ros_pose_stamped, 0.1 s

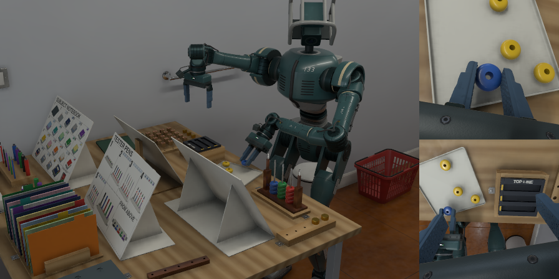R 544 -202 306, -1 0 -100, 0 -100 0, 110. L 439 -31 53, 68 -19 -70, -26 -97 1, 30. Base. Camera 2067 1184 994, -70 -61 -38, -65 76 -1
right_pose: {position: {x: 0.5440, y: -0.2018, z: 0.3059}, orientation: {x: -1.000, y: 0.000, z: 0.003, w: 0.001}}
right_gripper: {position: 0.1100}
left_pose: {position: {x: 0.4389, y: -0.0314, z: 0.0531}, orientation: {x: 0.915, y: -0.119, z: 0.381, w: 0.055}}
left_gripper: {position: 0.0297}
base: {forward: 0.0000, left: 0.0000, turn_left: 0.000}

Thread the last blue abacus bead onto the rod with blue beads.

right_pose: {position: {x: 0.5440, y: -0.2016, z: 0.3060}, orientation: {x: -1.000, y: 0.000, z: 0.003, w: 0.001}}
left_pose: {position: {x: 0.4395, y: -0.0011, z: 0.0911}, orientation: {x: 0.914, y: -0.127, z: 0.380, w: 0.058}}
left_gripper: {position: 0.0247}
